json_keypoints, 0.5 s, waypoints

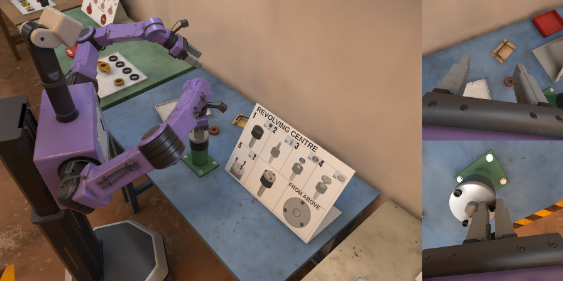R 456 1 978, 0 0 -100, 5 -100 0, 13. L 529 315 1101, 75 -15 -65, -19 -98 0, 68. Base. Camera 282 -899 1883, 17 68 -71, 97 -25 -1
{"right": {"points": [455.8, 1.3, 1097.9, 455.4, 17.9, 977.9, 456.9, -15.6, 977.9]}, "left": {"points": [439.1, 332.3, 1179.0, 520.6, 271.7, 1101.5, 537.2, 357.7, 1101.4]}, "base": [0.0, 0.0, 0.000]}

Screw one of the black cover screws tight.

{"right": {"points": [456.1, -3.0, 1098.0, 440.1, 0.8, 977.9, 472.8, -6.2, 978.0]}, "left": {"points": [439.2, 332.0, 1179.1, 520.7, 271.5, 1101.5, 537.4, 357.4, 1101.5]}}
